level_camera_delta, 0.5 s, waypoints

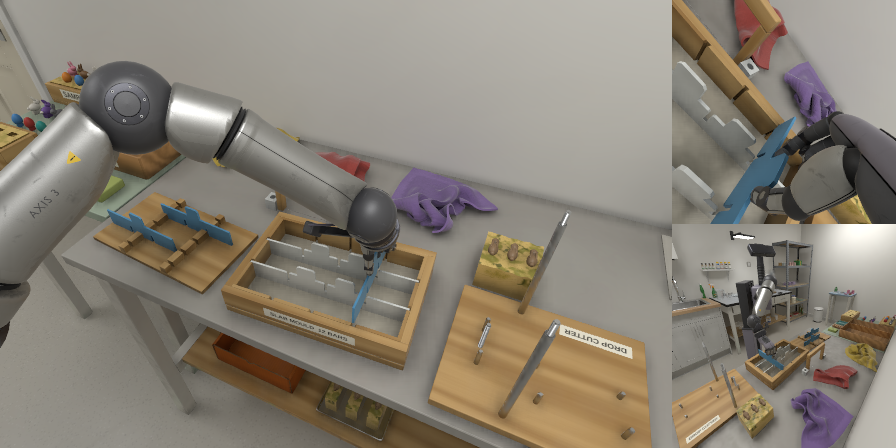R 57 538 489, -3 100 -4, 38 5 93, 20, tips 13 16 105, 13 60 105, 5 38 53, -9 37 47. Base. Camera 651, -1 68 73, 100 2 0

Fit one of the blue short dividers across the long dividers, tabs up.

R498507496506500498485t500510499i502489498m500500500r500500500
